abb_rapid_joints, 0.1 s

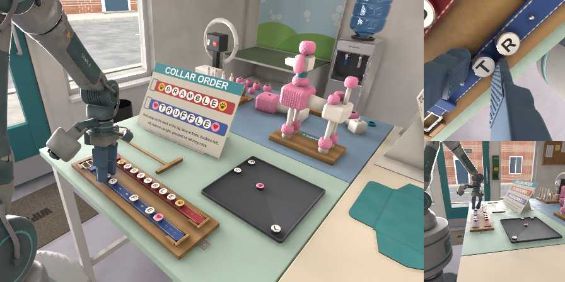R joints -34 18 123 2 51 -88, 345 215 854, -19 -10 -98, -85 -49 21, 28. Torso joints 67. Base. Camera 44 -446 1370, 66 56 -50, 66 -75 4
MoveAbsJ [-33.6,18.4,122.9,1.5,50.6,-87.6], vmax, fine, tool0;
g_MoveTo 27.8;
Set_torso [67.3];
Set_base [0.0,0.0,0.0];

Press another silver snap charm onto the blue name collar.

MoveAbsJ [-33.7,18.4,123.0,1.2,50.4,-87.3], vmax, fine, tool0;
g_MoveTo 37.2;
Set_base [0.0,0.1,0.0];
